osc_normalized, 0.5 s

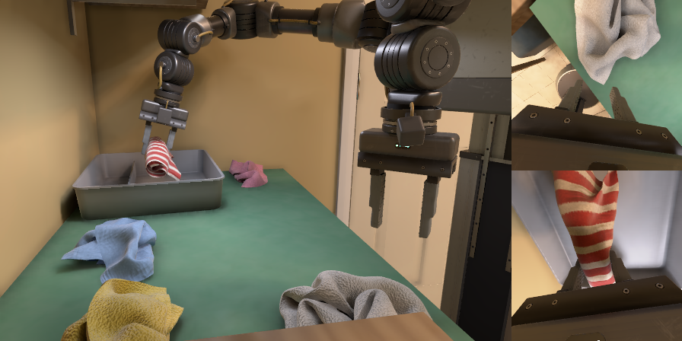R 562 -519 126, 26 -7 -96, -92 28 -27, 43. L 417 96 117, 0 1 -100, 41 -91 -1, 51. Base. Camera 825 392 301, -51 -83 -24, -85 52 0

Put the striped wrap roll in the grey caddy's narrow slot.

[0.260, -0.311, -0.017, -0.025, -0.068, 0.000, 0.26, 0.000, 0.000, 0.000, 0.000, 0.000, 0.000, 0.08, 0.000, 0.000, 0.000]
